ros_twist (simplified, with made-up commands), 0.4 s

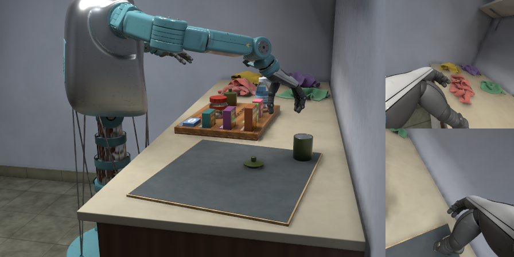R 497 -510 146, 0 1 -100, 100 -9 0, 73, tips 16 3 124, 24 91 126, 6 91 125. L 438 360 199, 68 -47 -56, -57 -82 0, 91, tips 15 6 124, 21 -99 125, 4 -100 125. Base. Camera -186 -1720 484, 28 92 -28, 95 -30 -2

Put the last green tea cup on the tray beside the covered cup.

right_twist: {linear: {x: 0.034, y: -0.199, z: -0.049}, angular: {x: 0.00, y: 0.00, z: 0.14}}
right_gripper: {position: 0.073}
right_thumb: {thumb_x: 0.000, thumb_y: 0.000, thumb_z: 0.000}
right_index: {index_x: 0.000, index_y: 0.000, index_z: 0.000}
right_middle: {middle_x: 0.000, middle_y: 0.000, middle_z: 0.000}
left_twist: {linear: {x: -0.023, y: 0.149, z: 0.040}, angular: {x: 0.02, y: 0.04, z: 0.15}}
left_gripper: {position: 0.091}
left_thumb: {thumb_x: 0.000, thumb_y: 0.000, thumb_z: 0.000}
left_index: {index_x: 0.000, index_y: 0.000, index_z: 0.000}
left_middle: {middle_x: 0.000, middle_y: 0.000, middle_z: 0.000}
cmd_vel: {linear: {x: 0.000, y: 0.000}, angular: {z: 0.000}}
